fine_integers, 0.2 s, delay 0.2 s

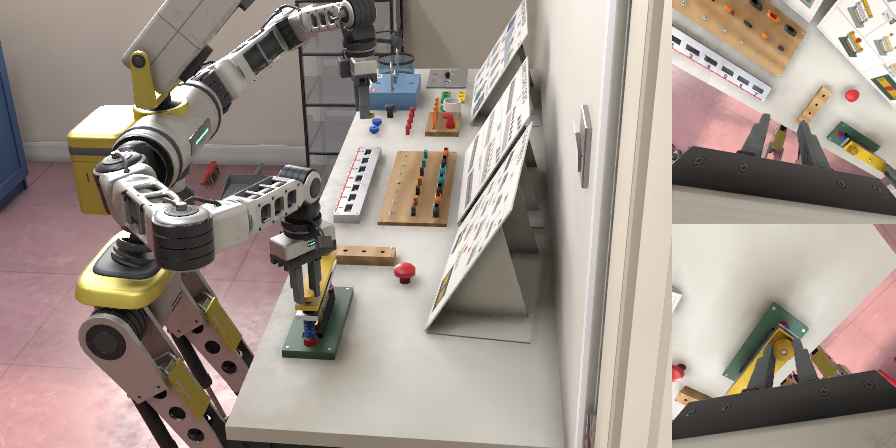R 342 -188 122, 0 0 -100, -62 -79 0, 25. L 369 291 289, 0 0 -100, 35 -94 0, 39. Base. Camera 709 -1606 986, -19 87 -45, 98 19 -5
34168,-18826,12224,29672,-10277,2,2519,36928,29122,28949,30893,5604,32,3917,0,0,0

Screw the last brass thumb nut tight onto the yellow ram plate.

34085,-18881,12224,25726,-18009,-5,3719,36907,29108,29005,30891,5601,42,3917,15,0,0
